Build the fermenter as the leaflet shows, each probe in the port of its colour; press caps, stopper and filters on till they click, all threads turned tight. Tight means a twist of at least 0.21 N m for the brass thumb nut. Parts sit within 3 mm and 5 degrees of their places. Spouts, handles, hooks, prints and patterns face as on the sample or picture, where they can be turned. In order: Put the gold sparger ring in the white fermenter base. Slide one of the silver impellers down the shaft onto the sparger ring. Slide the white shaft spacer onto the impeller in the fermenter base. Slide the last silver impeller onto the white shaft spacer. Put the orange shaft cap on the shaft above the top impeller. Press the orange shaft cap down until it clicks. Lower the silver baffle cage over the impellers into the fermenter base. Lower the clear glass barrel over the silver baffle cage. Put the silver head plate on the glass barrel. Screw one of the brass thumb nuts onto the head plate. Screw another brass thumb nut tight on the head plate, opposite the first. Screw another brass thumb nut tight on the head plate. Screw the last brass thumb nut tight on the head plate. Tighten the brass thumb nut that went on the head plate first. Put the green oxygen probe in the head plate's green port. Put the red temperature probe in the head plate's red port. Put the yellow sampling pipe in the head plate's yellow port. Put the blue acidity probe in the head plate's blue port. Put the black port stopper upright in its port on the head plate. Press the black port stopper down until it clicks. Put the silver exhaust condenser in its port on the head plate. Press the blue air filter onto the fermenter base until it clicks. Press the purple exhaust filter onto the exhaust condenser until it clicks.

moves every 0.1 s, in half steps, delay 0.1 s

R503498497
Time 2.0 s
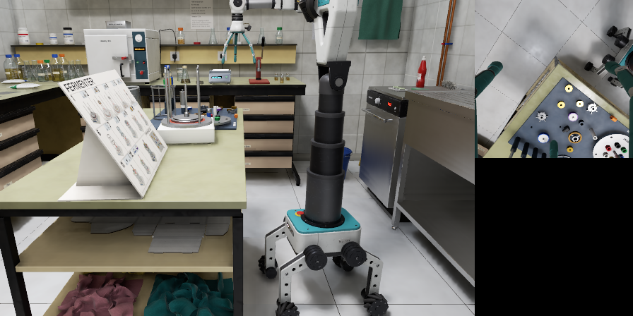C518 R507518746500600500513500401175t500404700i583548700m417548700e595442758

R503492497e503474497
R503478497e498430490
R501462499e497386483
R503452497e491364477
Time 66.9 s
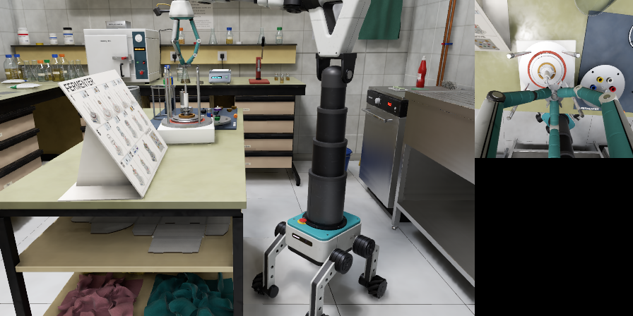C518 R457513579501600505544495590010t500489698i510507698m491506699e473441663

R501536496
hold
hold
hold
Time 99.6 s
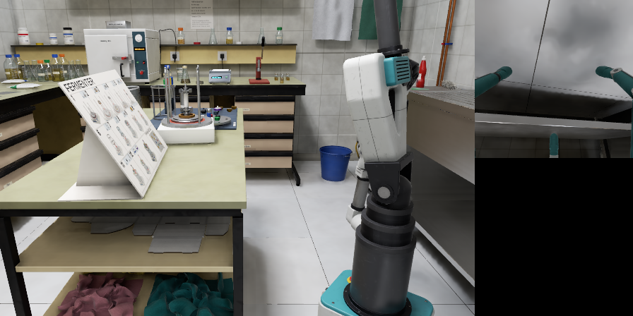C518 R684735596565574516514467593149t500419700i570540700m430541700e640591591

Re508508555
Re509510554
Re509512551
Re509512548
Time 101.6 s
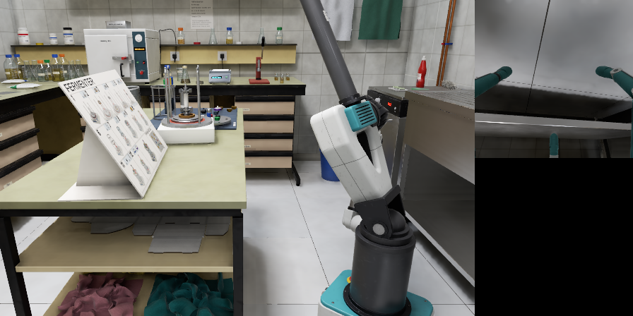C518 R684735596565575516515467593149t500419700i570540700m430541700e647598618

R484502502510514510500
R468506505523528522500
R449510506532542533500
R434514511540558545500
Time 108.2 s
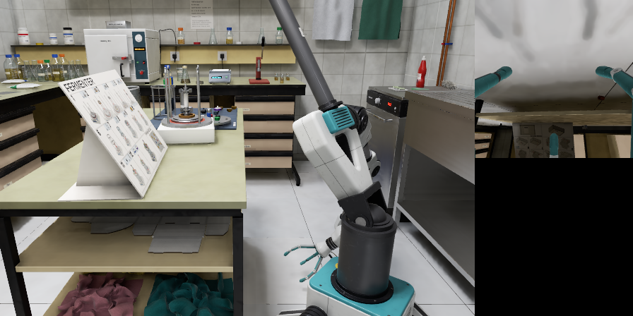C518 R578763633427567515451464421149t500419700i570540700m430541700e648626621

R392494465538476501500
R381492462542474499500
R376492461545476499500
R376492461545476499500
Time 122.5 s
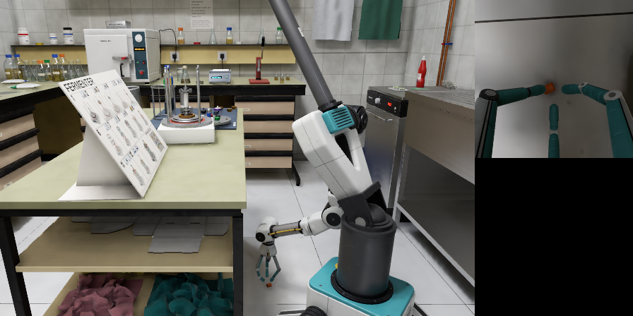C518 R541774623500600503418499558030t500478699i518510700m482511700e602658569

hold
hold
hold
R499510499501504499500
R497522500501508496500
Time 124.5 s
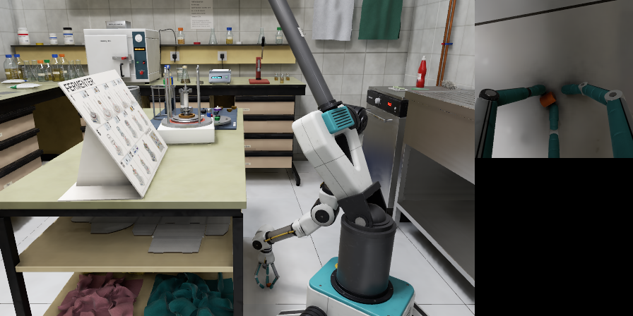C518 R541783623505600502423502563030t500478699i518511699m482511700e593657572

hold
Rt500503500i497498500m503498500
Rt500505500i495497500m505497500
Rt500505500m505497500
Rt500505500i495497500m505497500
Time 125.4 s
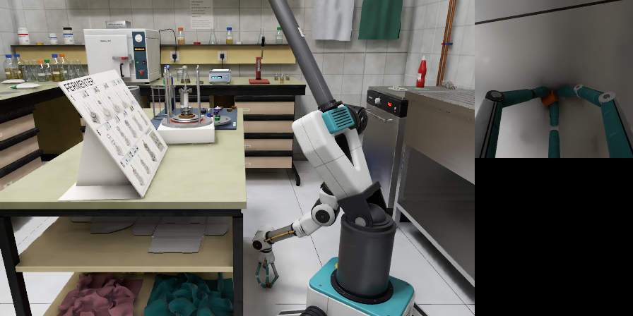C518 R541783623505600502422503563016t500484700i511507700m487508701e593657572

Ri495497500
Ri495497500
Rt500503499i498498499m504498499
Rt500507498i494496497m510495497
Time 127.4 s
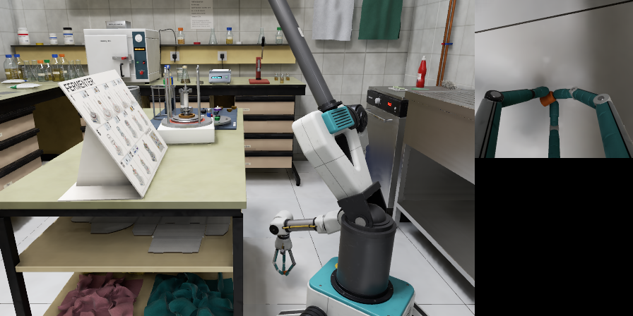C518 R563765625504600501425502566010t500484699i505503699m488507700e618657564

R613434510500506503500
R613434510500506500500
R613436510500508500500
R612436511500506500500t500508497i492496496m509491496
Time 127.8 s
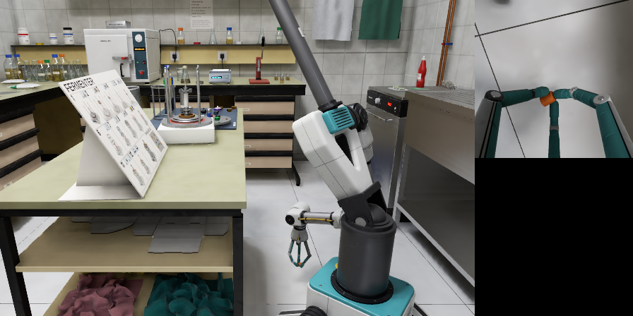C518 R582755627502600501427501569010t500484699i505503699m488507700e634654559

R612436511499506501500
R612434511499506501500
R612434511499506501500
R613434510499508501500
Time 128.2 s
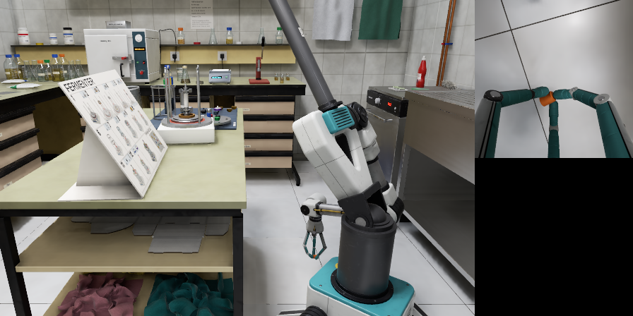C518 R600744628501600501430501571010t500484699i504503699m488507700e648648556

R612436511
R609438511499506501500
R603440511500506500500i494496498
R582450507
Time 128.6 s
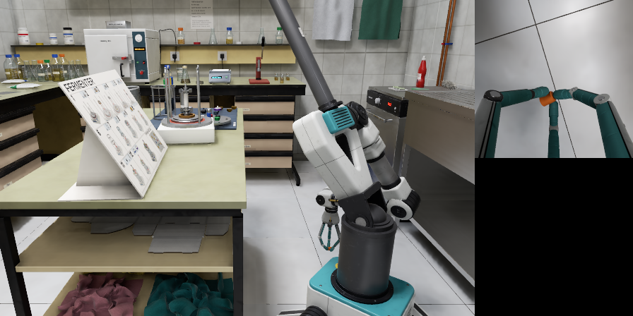C518 R618734630500600500432500574010t500484699i504503699m488507700e660640553

R559464505500504500500
R533478504
hold
hold
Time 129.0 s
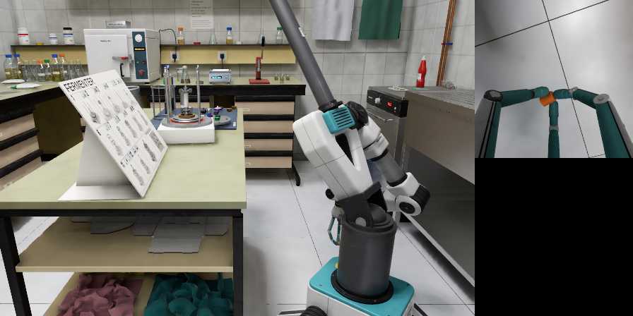C518 R628729631500600500434500575010t500484699i504503699m488507700e667635551

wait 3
R500498497
hold
hold
R499496499
R497492500e500498503
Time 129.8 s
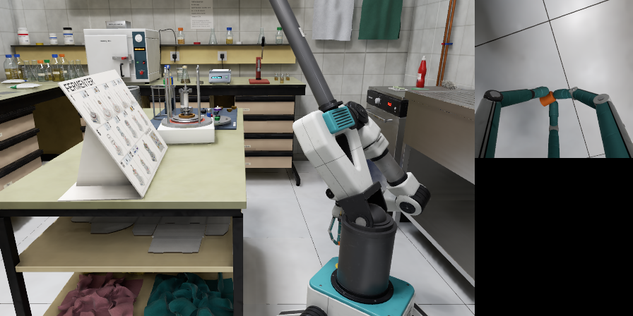C518 R628729631500600500434500575010t500484699i504503699m488507700e667634551

R497484500501500501500e503490506
R496474501e507480507
R497466503e509474508
R499458501e510468510
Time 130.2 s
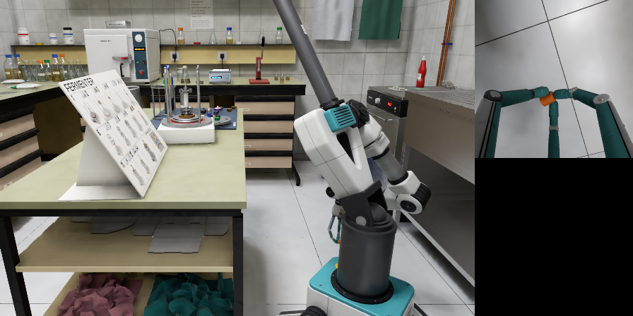C518 R627726631500600500434499575010t500484699i504503699m488507700e668633551

R499450501e510462510
R499442499501500501500m511492495e511456508
R497434500e513454507
R499430499e513454507
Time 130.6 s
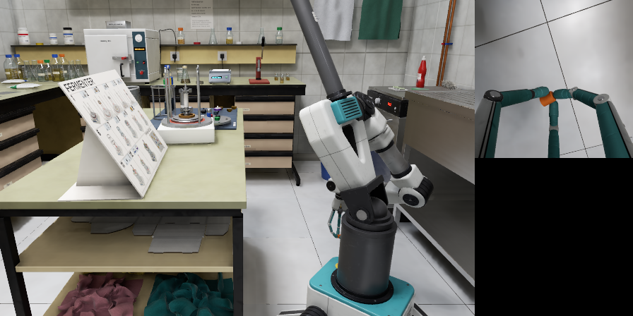C518 R627718632499600501434499575010t500484699i504503699m488507700e670627552

R500434500e510456507
R500436500e509456508
R500440500e506456508
R500442500e504456507
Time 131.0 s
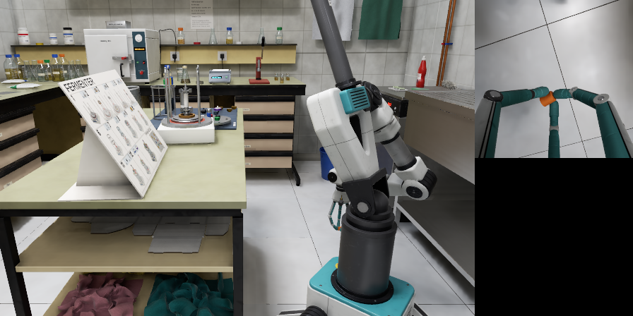C518 R626708632499600501434498575010t500484699i505503699m489507699e672619552

R500442500e504456507
R500442497e506456506
R500442497e506456506
R501444499e504456504
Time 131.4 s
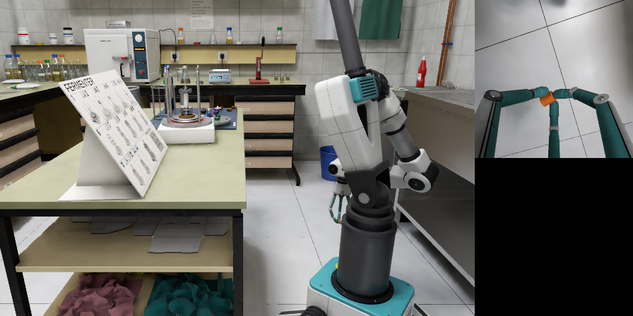C518 R626699632499600501434498575010t500484699i505503699m489507699e673612553

R500442500e503454506
R501440499i494497498m510490496e504452504
R500440497e504452504
R500444497e504452504
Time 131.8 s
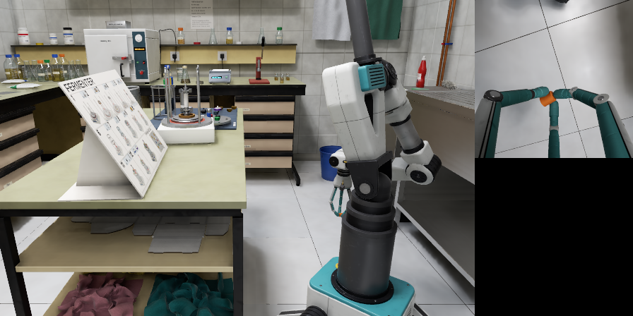C518 R626690632499600501434498575010t500484699i505503699m488507699e674605553

R500446497e503452506
R501442499e503450506
R501440499e503450506
R501442499e503450506
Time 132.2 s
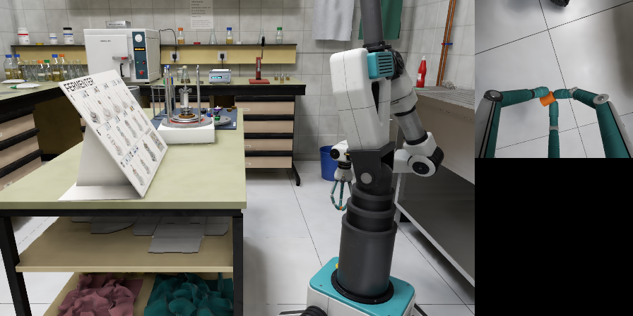C518 R626681632499600501434498575010t500484699i505503699m488507700e674597553

R501440499e503450506
R501442499e501450504
R501442499e501450504
R500444497e501450504
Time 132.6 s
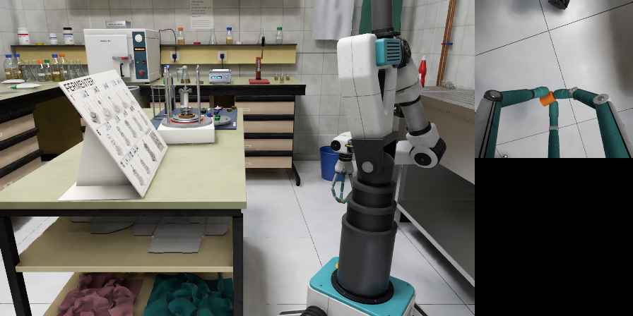C518 R627672632499600501434498575010t500484699i505503699m488507700e675589553

R501442496e503448506
R501444496499500499500e503448506
R503442497e503448506
R501446499e501448504
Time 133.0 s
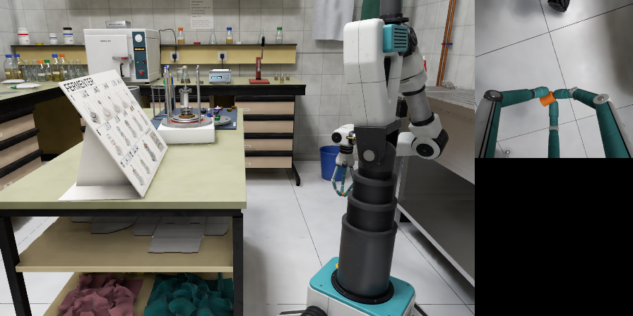C518 R627663631499600501434499575010t500484699i505503699m488507700e676580553

R501444499e501448504
R501444496e503448503
R501444496e503448503
R501444496e503448503
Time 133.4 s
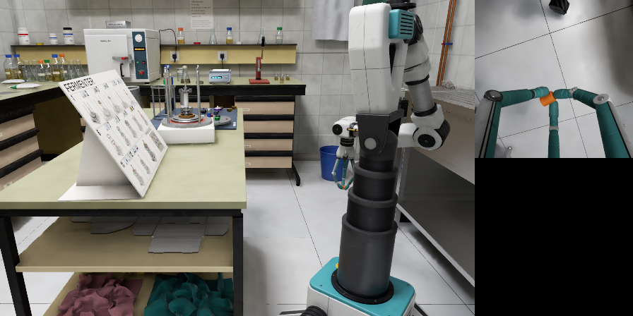C518 R627654631499600500434499575010t500484699i505503699m488507700e676572554

R500446497e501448504
R501444499e501446504
R501446499e501446504
R501444499e501444504
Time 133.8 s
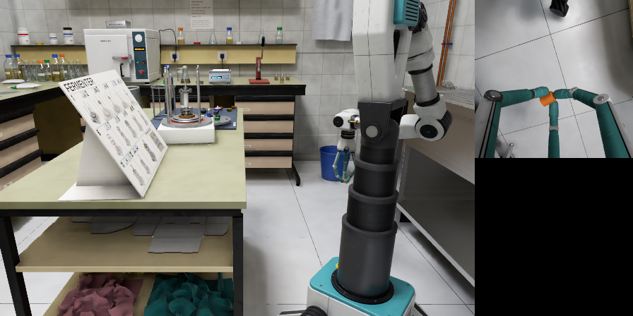C518 R627646631499600500434499575010t500484699i505503699m488507700e676564554

R500444497e501444504
R500442497e503442506
R500444497e503442506
R501450499i495496498m511491495e502442507
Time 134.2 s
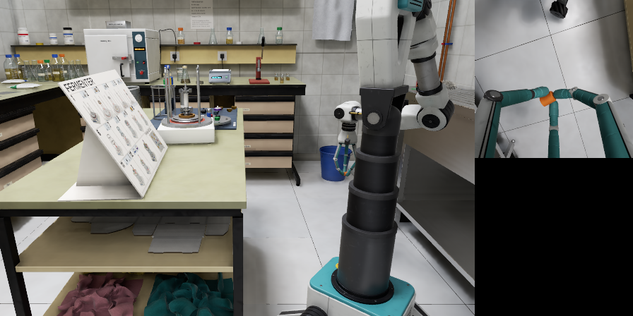C518 R627637631499600500434499575010t500484699i505503699m488507700e677554554

R501456499e500446506
R501466499e500458506
R500474497e500470506
R500484497e503482506
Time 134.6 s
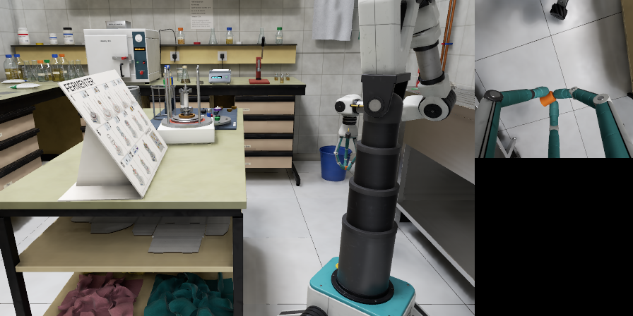C518 R628630631500600500434500575010t500484699i505503699m488507699e677546554

hold
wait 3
Re526480528
Re552456553
Re572436575
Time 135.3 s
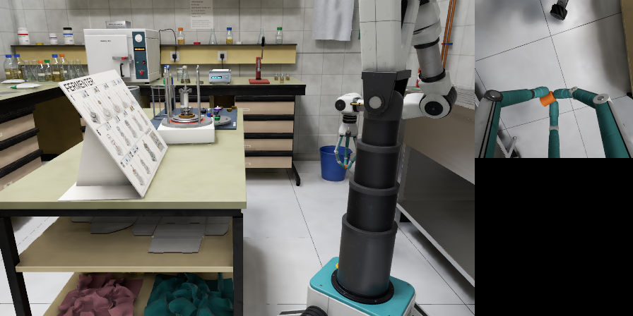C518 R628629631499600500434500575010t500484699i505503699m488507699e677543554

Re596406608
R503496497499500499500e599390624
Rt499509497i493496496m511489494e567402607
Rt499510497i491495496m513488494e547410598
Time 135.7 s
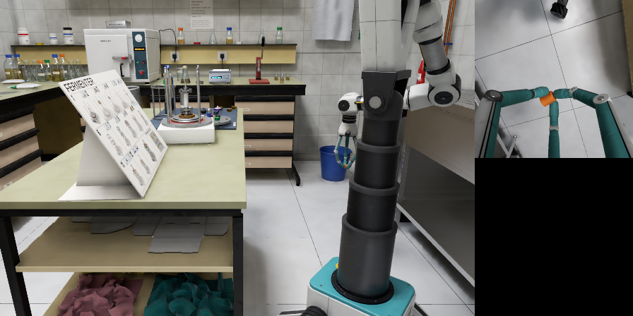C518 R628629631500600501434500575010t500484699i505503699m488507699e689533567

Rt499512496i490494495m514487493e535410596
Rt499508498i495497498m510491496e524410596
Rm509491496e513410593
Re503414589
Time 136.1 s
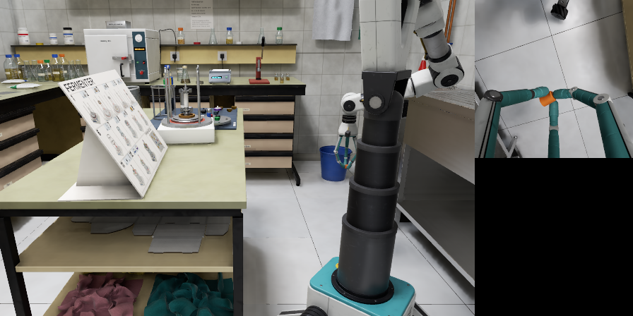C518 R627629631500600500434500575010t500484699i504502699m489507699e695519582

Rm510490495e494418584
Re487424577
Re483430570
Re480438561
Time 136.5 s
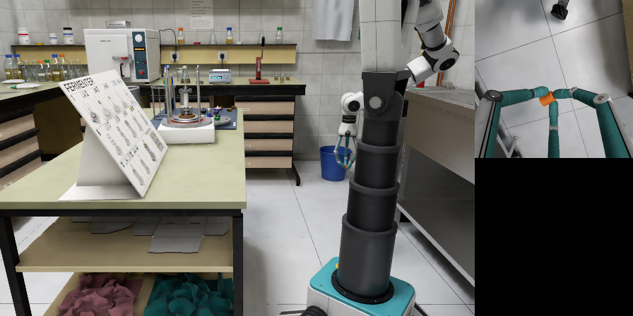C518 R627629631500600500434500575010t500484699i505502699m488506699e695505596

Re478446554
Re477452547
Re475458543
Re477460539
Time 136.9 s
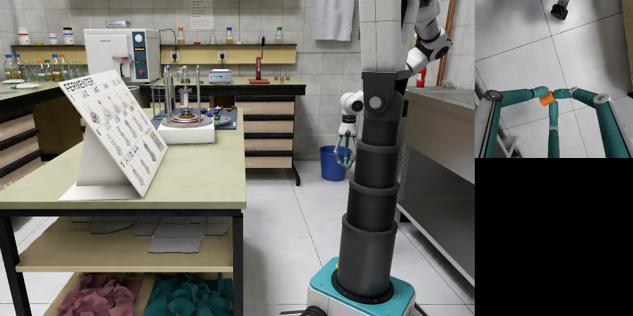C518 R627629631500600500434500575010t500484699i505502699m488506699e692496605

Re478464534
Re481468529
Re482472524
Re479476524
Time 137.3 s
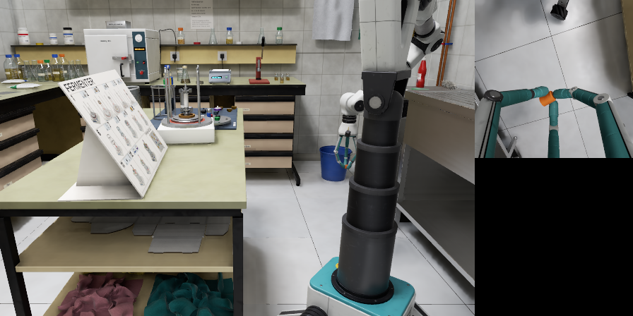C518 R627629631500600500434500575010t500484699i505502699m488506699e688490611

Re479480522
Re479478522
Re482480519
Rt499509497
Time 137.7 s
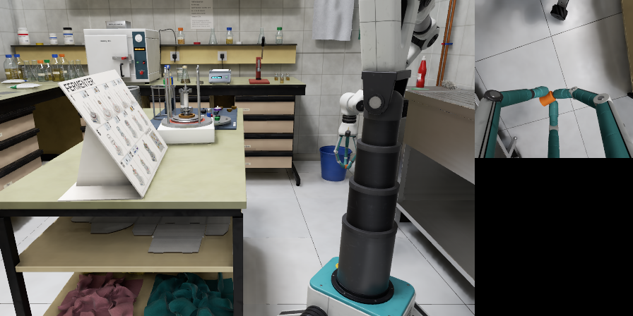C518 R627629631500600500434500575010t500484699i505502699m488506699e685486615

hold
hold
hold
hold
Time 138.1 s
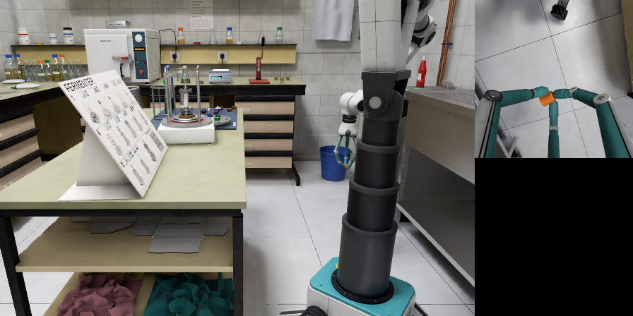C518 R628629631500600500434500575010t500484699i505502699m488506699e684485616

R503490508506496503500
R509482523510490507500
R522464549519480515500
R532446567526468525500
R542428574530454529500
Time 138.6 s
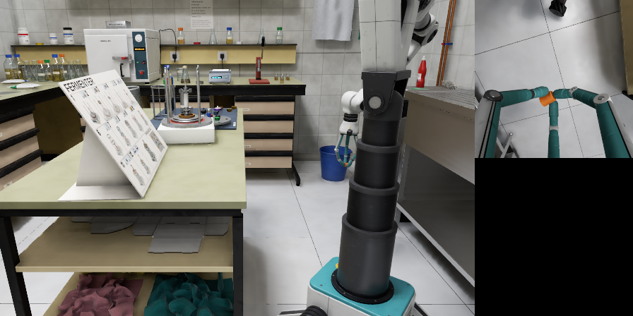C518 R628627635497600504431495572010t500484699i505502699m488506699e686482616

R540416562526444531500
R517414525513444535500
R489416489501450540500
R464418457489458543500
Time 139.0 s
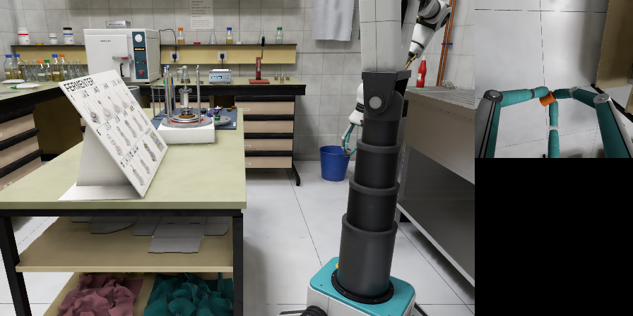C518 R633615646478596515417473549010t500484699i505502699m488506699e694468613

R455418440484460543500t499510497i494496498m511490495
R454414427481456540500t499512497i492496497m512489495
R458414420485448536500t499513496i491495496m513488494
R456416419498434528500t499512496
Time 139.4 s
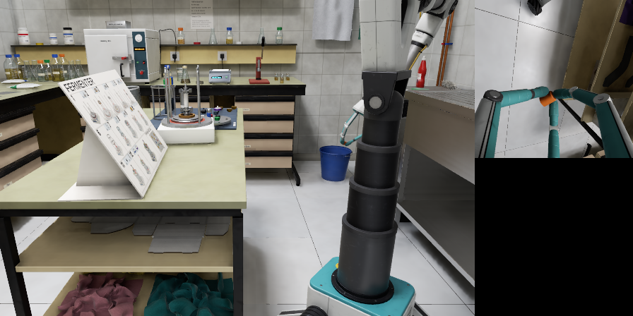C518 R625601638454589501416456531010t500484699i505502699m488506699e697458611

R455422420510422524500t499511496
R458432423523412519500t499511496m513488494
R469440425529408517500
R486452428531408514500t499508498i496497498m509491496
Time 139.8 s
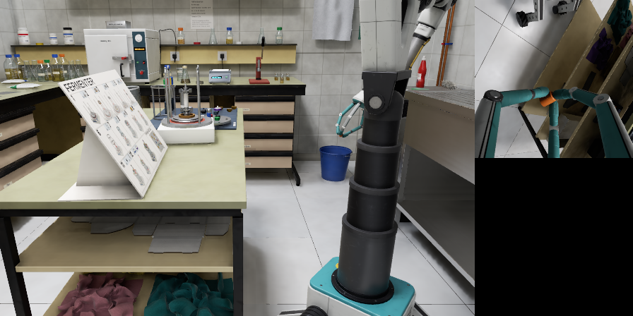C518 R617588624446582482417444495010t500484699i504502699m488506699e697451610

R502458429531408511500
R517468433531408508500
R530474440531408505500t499509497m510490495
R545484451531410500500
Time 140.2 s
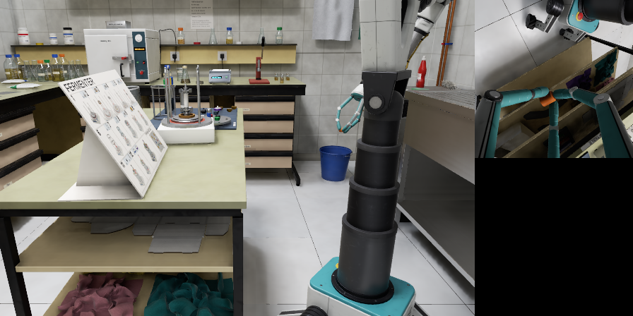C518 R617581612453583471437445446010t500484699i505502699m488506699e697446610

R553490462533412498500
R562494476532414495500
R562492488532414495500
R548474505533410498500
